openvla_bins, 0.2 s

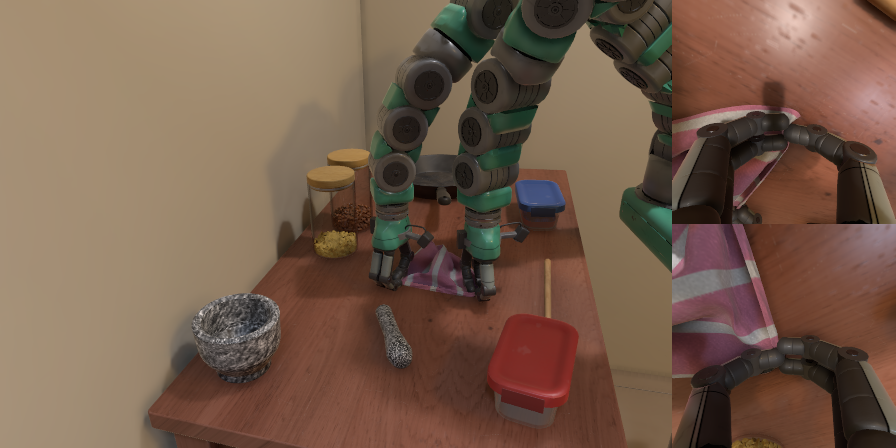R 112 117 994, 7 91 41, -62 36 -70, 0, tips 0 -8 129, 12 2 130, -12 2 130. L 260 130 943, 6 91 41, 6 41 -91, 0, tips 0 8 129, 12 -3 129, -12 -4 130. Camera 520, -6 -91 -41

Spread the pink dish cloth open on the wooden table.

128 121 126 128 128 128 1 128 128 128 128 128 128 128 128 128 128 121 126 128 129 129 0 128 128 128 128 128 128 128 128 128
